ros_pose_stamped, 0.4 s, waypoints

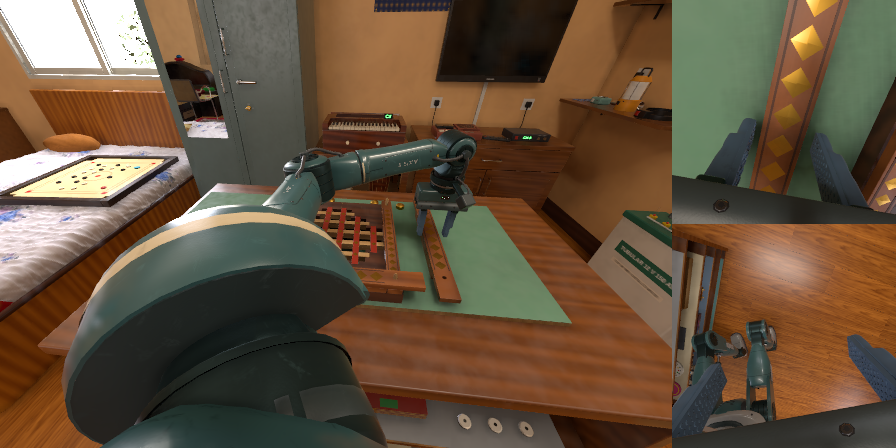R 350 -329 1141, 0 0 -100, 0 -100 0, 110. L 495 449 852, 1 1 -100, -86 51 0, 51. Base. Head 66 35. Camera 65 80 1227, 34 75 -57, 91 -41 0
right_pose: {position: {x: 0.3501, y: -0.3290, z: 1.1414}, orientation: {x: -1.000, y: 0.000, z: 0.000, w: 0.000}}
right_gripper: {position: 0.1100}
left_pose: {position: {x: 0.4950, y: 0.4494, z: 0.8515}, orientation: {x: -0.494, y: 0.869, z: 0.003, w: 0.005}}
left_gripper: {position: 0.0508}
base: {forward: 0.0000, left: 0.0000, turn_left: 0.000}
head: {pan: 1.149, tilt: 0.607}

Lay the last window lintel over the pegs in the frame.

right_pose: {position: {x: 0.3501, y: -0.3288, z: 1.1416}, orientation: {x: -1.000, y: 0.000, z: 0.000, w: 0.000}}
left_pose: {position: {x: 0.4952, y: 0.4497, z: 0.8307}, orientation: {x: -0.495, y: 0.869, z: 0.003, w: 0.005}}
base: {forward: -0.0001, left: 0.0001, turn_left: 0.000}
